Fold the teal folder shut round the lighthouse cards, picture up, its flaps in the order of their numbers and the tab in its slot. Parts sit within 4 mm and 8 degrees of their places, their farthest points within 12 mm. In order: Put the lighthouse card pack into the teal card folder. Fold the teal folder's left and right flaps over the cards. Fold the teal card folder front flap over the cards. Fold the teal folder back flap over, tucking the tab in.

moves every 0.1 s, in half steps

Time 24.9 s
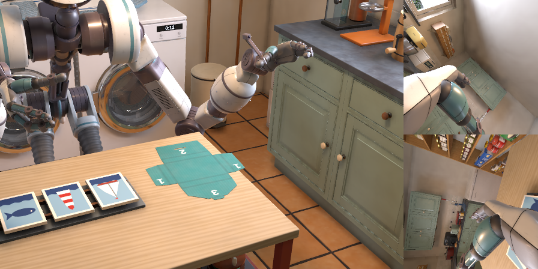C529 R410658575597482485493539408119t521486652i530630654m506630655e317763628 L563657662479483404409540512119t521513652i530370654m506370654e496770761

hold
R500502500
L500502500
Re497498510 Le493496502
Re495494515 Le489492504
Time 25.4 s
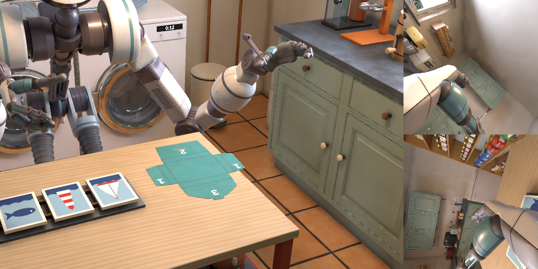C529 R410658575597482485493539408119t521486652i530630654m506630655e317763629 L563658661479483404409540512119t521513652i530370654m506370654e496770761

R500500500e493494520 Le486488507
Re493494523 Le483488507
Re492492528 Le483486507
R500502500e490490531 Le481484507
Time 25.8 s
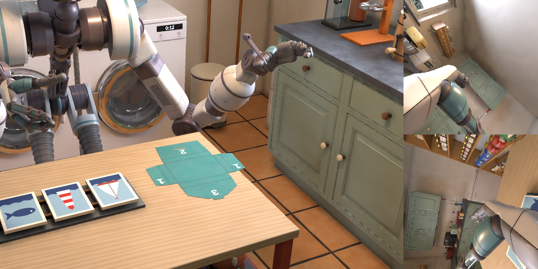C529 R410658575597482485493539408119t521486652i530630654m506630655e316761634 L563657662479483404409540512119t521513652i530370654m506370654e493767762

R500504500e488490535 L500504500e478482510
Re489488538 Le477478509
Re489484541 Le475476510
Re488482542 Le474474509
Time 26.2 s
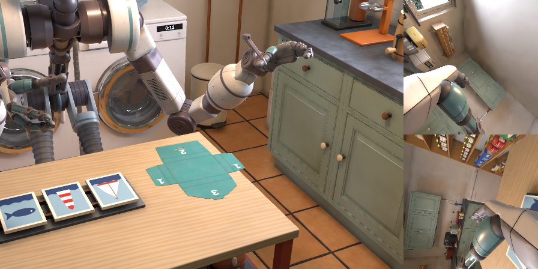C529 R410658575597482485493539408119t521486652i530630654m506630655e314759641 L563658662479483404409540512119t521513652i530370654m506370654e488763764

Re486480544 Le474472509
R500504500e488478545 Le471472509
Re488478545 Le472470508
Re488476545 L500502500e472470508
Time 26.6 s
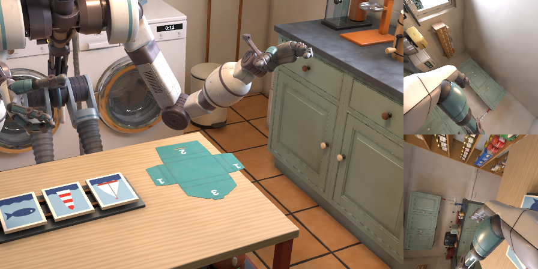C529 R410659575597482485493539408119t521486652i530630654m506630655e311754650 L563658662479483404409540512119t521513652i530370654m506370654e483757765

Re488474545 Le471470506
Re488472545 L500502500e470468504
R499502502e488470545 L501502498502500501500e470468501
Re486468544 Le470468498
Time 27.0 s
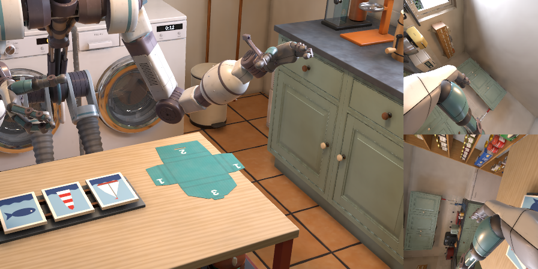C529 R410658575597482485493539408119t521486652i530630654m506630655e308748659 L563658662479483404409540512119t521513652i530370654m506370654e477751766

Re486468544 L500502500e470468498
R500502500e488466542 Le469468497
R500502500e488464542 Le470466492
Re486462541 Le468466491
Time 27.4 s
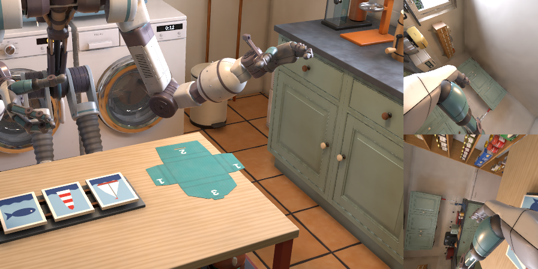C529 R410658575597482485493539408119t521486652i530630654m506630655e306741668 L563658662479483404409540512119t521513652i530370654m506370654e470744765

R500502500e487460539 Le468464488
Re486458538 Le468464485
Re487456536 L500500500e468462485
Re486454535 Le468460485
